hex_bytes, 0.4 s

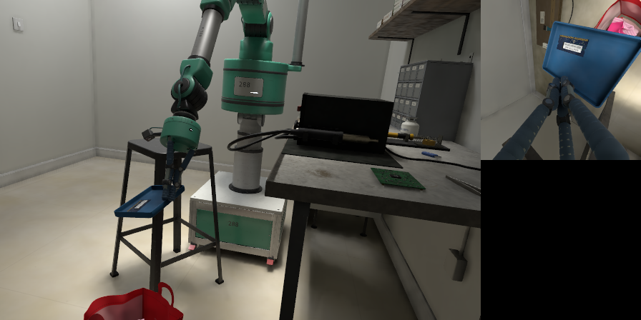R -157 294 750, -6 81 -59, -61 43 66, 4. Camera 938, 2 24 97, 100 -8 0

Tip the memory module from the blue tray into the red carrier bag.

63C92DACA86371F8AEFFF
